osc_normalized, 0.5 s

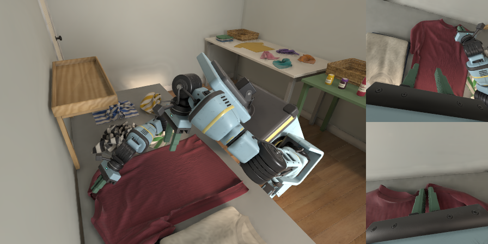R 832 -100 832, 78 14 -62, 18 -98 0, 9. L 550 102 1141, 30 0 -95, -1 -100 0, 41. Base. Camera 758 635 1611, -36 -75 -56, -90 43 0

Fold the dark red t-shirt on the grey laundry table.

[-0.062, -0.016, 0.172, -0.015, 0.042, -0.001, 0.43, 0.000, 0.000, 0.000, 0.000, 0.000, 0.000, 0.26, 0.000, 0.000, 0.000]
